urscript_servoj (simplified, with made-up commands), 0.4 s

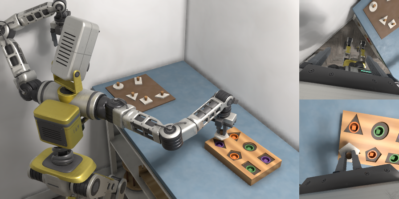R joints 85 111 -74 86 -86 91 -15, 243 -649 111, 17 -2 -99, -18 -98 -1, 17. L joints 162 37 -112 98 -32 108 -121, 282 160 378, 0 0 -100, 0 -100 0, 110. Torso joints 294. Base. Camera -1077 -863 1214, 75 32 -58, 39 -92 -1
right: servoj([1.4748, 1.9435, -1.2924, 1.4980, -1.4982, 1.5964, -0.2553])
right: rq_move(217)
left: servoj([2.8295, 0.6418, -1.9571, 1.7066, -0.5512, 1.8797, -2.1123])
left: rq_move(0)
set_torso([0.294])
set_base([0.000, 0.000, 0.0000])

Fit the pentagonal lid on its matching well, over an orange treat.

right: servoj([1.4479, 1.9648, -1.3268, 1.2397, -1.5060, 1.5457, -0.3581])
right: rq_move(230)
left: servoj([2.8296, 0.6416, -1.9572, 1.7052, -0.5512, 1.8809, -2.1126])
set_base([0.000, 0.000, -0.0001])
